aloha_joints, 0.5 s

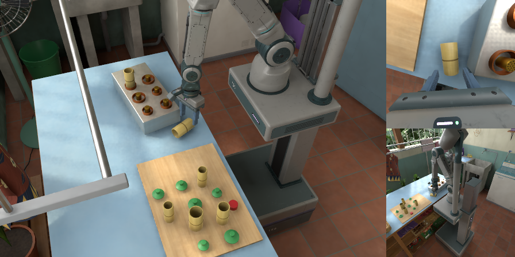R joints 4 30 2 141 15 5 -41, 386 -3 862, 6 4 -100, 41 -91 -1, 59. Torso joints 567. Base. Camera 712 947 1896, -23 -63 -74, -94 34 0
[0.076, 0.529, 0.040, 2.470, 0.262, 0.083, -0.723, 0.54, 0.567, 0.000, 0.000, 0.000]

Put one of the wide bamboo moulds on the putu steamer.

[0.096, 0.610, 0.065, 2.451, 0.261, 0.019, -0.723, 0.54, 0.567, 0.000, 0.000, 0.000]
